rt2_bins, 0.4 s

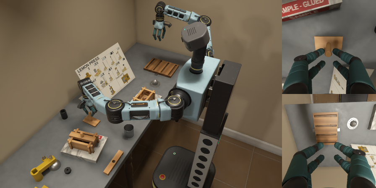R 463 -429 285, 0 0 -100, 2 100 0, 26, tips 18 -21 131, 19 21 130, -19 21 131, -19 -20 131. L 591 264 75, 0 0 -100, 100 -1 0, 18, tips 19 16 131, 19 -18 131, -19 -17 131, -19 19 131. Base. Camera -170 977 1113, 37 -65 -67, -88 -48 -1

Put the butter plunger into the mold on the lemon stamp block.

0 128 128 128 128 128 128 197 128 128 128 128 128 128 128 128 128 128 128 128 128 128 128 128 128 128 229 128 127 128 128 127 128 128 132 128 128 125 128 128 128 128
